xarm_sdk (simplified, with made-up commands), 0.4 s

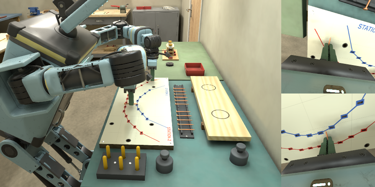R 362 29 887, 0 0 -100, 1 -100 0, 3. L 449 310 887, -1 0 -100, 1 -100 0, 3. Base. Camera 492 -904 1406, -8 89 -45, 100 8 -2
right.set_servo_cartesian([362.0, 29.3, 887.4, 179.8, 0.2, 0.4])
right.set_gripper_position(20)
left.set_servo_cartesian([448.8, 309.9, 886.5, -179.8, 0.5, 0.4])
left.set_gripper_position(20)
base.move(0.0, 0.0, 0.0)

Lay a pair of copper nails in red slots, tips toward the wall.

right.set_servo_cartesian([363.1, 30.3, 873.2, 179.9, 0.1, 0.4])
right.set_gripper_position(0)
left.set_servo_cartesian([452.1, 310.4, 879.3, -179.8, 0.5, 0.4])
left.set_gripper_position(0)
base.move(0.1, -0.1, 0.0)
